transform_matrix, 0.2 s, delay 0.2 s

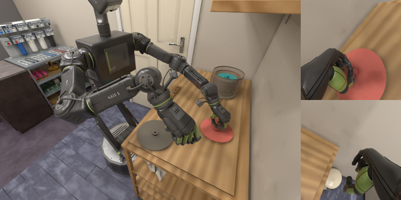R 644 -211 254, 4 1 -100, 100 0 4, 20, tips 16 23 106, 17 72 107, 6 44 74, -10 40 66, -21 39 60. L 706 132 30, 4 0 -100, -98 19 -4, 0, tips 17 -40 106, 20 -50 107, 7 -45 63, -10 -42 57, -22 -42 51. Base. Camera 751 -480 635, -51 59 -62, 77 63 -3
right matrix: -0.004 0.999 0.036 0.644 1.000 0.004 0.009 -0.211 0.008 0.036 -0.999 0.254; gripper: 0.020; thumb: 0.016 0.023 0.106; index: 0.017 0.072 0.107; middle: 0.006 0.044 0.074; ring: -0.010 0.040 0.066; little: -0.021 0.039 0.060
left matrix: -0.194 -0.980 0.040 0.706 -0.981 0.194 -0.005 0.132 -0.003 -0.040 -0.999 0.030; gripper: 0.000; thumb: 0.017 -0.040 0.106; index: 0.020 -0.050 0.107; middle: 0.007 -0.045 0.063; ring: -0.010 -0.042 0.057; little: -0.022 -0.042 0.051
base: 0.000 0.000 0.000

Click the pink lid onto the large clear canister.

right matrix: -0.003 0.999 0.035 0.644 1.000 0.002 0.009 -0.211 0.009 0.035 -0.999 0.253
left matrix: -0.194 -0.980 0.040 0.706 -0.981 0.194 -0.004 0.133 -0.004 -0.040 -0.999 0.032; gripper: 0.020; thumb: 0.017 -0.022 0.108; index: 0.017 -0.071 0.108; middle: 0.006 -0.044 0.073; ring: -0.010 -0.040 0.065; little: -0.021 -0.040 0.058
